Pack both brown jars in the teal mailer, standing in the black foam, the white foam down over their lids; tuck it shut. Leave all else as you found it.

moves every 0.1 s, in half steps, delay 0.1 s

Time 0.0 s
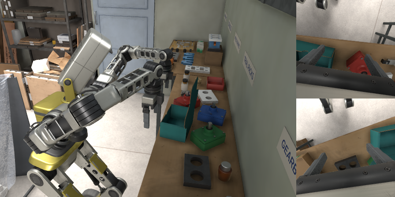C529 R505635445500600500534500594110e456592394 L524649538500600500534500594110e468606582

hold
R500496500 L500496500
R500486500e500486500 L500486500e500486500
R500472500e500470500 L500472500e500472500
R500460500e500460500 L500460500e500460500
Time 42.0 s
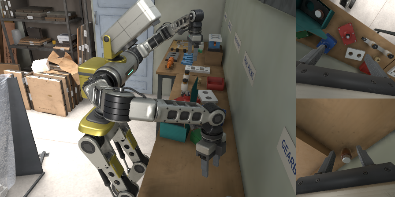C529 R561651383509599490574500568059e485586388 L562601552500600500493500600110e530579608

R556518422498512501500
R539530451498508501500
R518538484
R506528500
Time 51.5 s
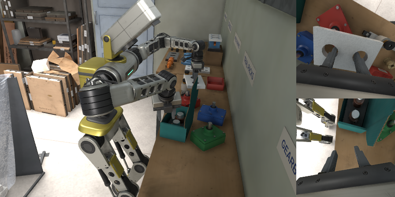C529 R522635446510593536600491498047e461580381 L567644563501600500508500600047e522596619

R510472417521552512500 L424510397501528502500
R507478432518542509497 L439510385499524503500
R505484452510528505500 L448508382499518503500
R503490476505514503497 L458508379499514503500e573470415
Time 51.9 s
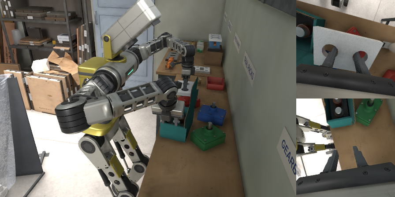C529 R523630431516588544594500466041e449589378 L553646539500600501526499597047e534592608

L463510375498510501500e571470396
R500500500500500500497 L467508374498508501500e565478390
L467508376498510501500e555484381
R500500500500500500497 L470508377498508501500e543488376
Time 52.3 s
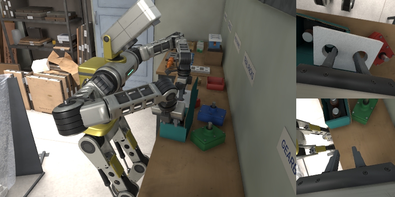C529 R523629430517588544593500464035e448589378 L545647513500600501533499594047e548587584

L473510387498508501500e530498382
R500502500500500500497 L480524422e518508420
R500500500 L491534461e510516459
L498526488e504512488
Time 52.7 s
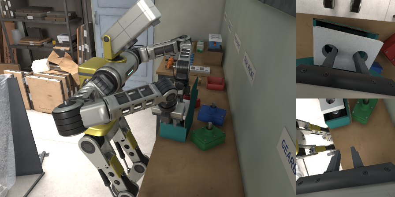C529 R523629430517588544593500464029e448589378 L541653495500600501536499593047e552587566

L501510497
hold
hold
L500514500
L500526500
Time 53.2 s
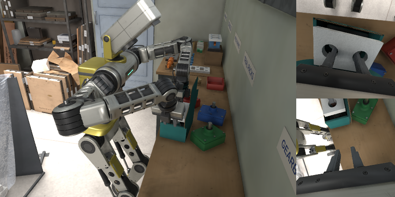C529 R523629430517588544593500464029e448589378 L541653495500600500536500593047e553589565

L500532500500502500500
L501532502
L500524500
L500516500
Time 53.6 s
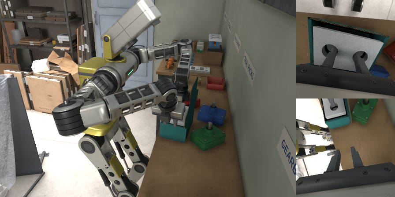C529 R523629430517588544593500464029e448589378 L541660495500600500537500593047e553592565

L500514500
L500512500
L500506500500500500497
L500502500500500500496
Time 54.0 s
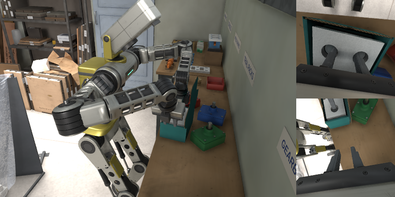C529 R523629430517588544593500464029e448589378 L541663495500600500537500593046e554593564

hold
L500500500500500500496
L500500500500500500509
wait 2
L500500500500500500510
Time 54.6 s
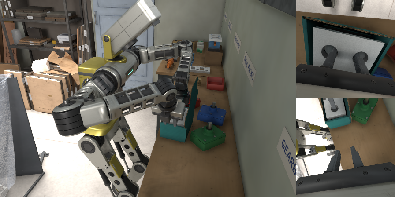C529 R523629430517588544593500464029e448589378 L541663495500600500537500593045e553593564

L500500500500500500508
hold
hold
L500488500
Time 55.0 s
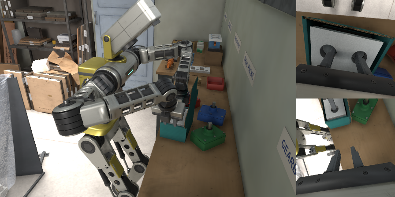C529 R523629430517588544593500464029e448589378 L541663495500600500537500593053e553593564

L500466500
L500462500
L500480500
L500498500500500500461
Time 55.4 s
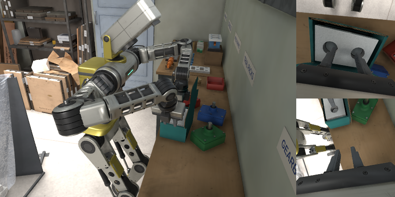C529 R523629430517588544593500464029e448589378 L541657495500600500537500593053e553590565

hold
L500508500
L500518500
L500524500
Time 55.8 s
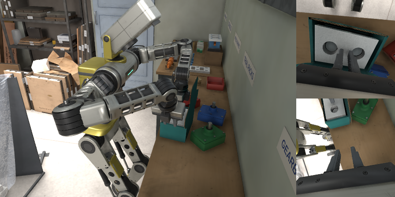C529 R523629430517588544593500464029e448589378 L541660495500600500537500593014e553592565

L500526500
L500526500
L500526500
L500520500
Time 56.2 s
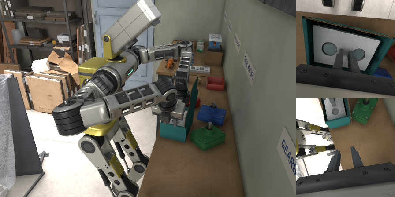C529 R523629430517588544593500464029e448589378 L541664495500600500537500593014e554594564

hold
hold
hold
hold
L501486502e497486499
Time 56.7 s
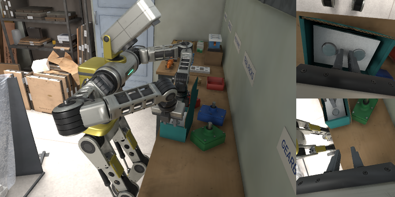C529 R523629430517588544593500464029e448589378 L541665495500600500537500593014e554595564

L501464502500498500500
L502434512500492500500
L503418527499482503500
L506430555497464505500
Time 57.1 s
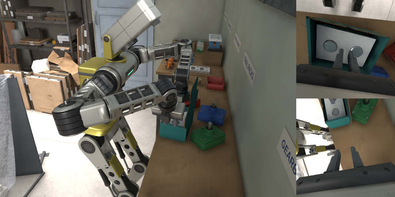C529 R523629430517588544593500464029e448589378 L541655497500600500533500594014e552588569

L508454580497446505500
L513468590499438504500e466490600
L518472591498436507500e457494599
L521478590498436507500e451502594
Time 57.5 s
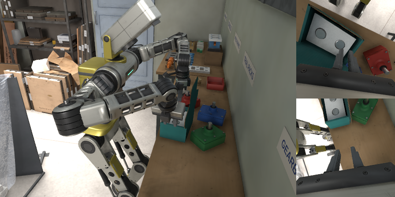C529 R523629430517588544593500464029e448589378 L544645514497600497493503600014e545586590

L523480589498438507500e447510587
L528480585498438507500e446514577
L531478580499438504516
L534476577499438504500
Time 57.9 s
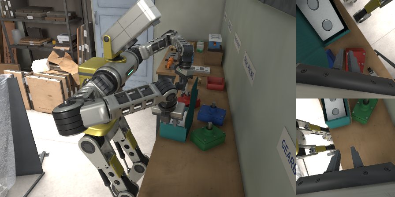C529 R523629430517588544593500464029e448589378 L549640533494600493447503585014e532589608

L535474575498438507500
L535472568498440507500
L535474560499446504500
L528480546501458502500
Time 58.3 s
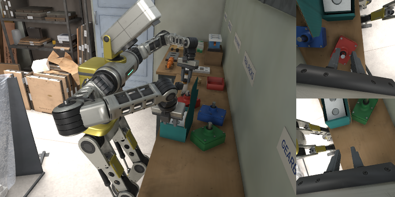C529 R523629430517588544593500464029e448589378 L558633550494599488412501548030e523592617

L519486532501472502500
L509492516501486502500
hold
hold
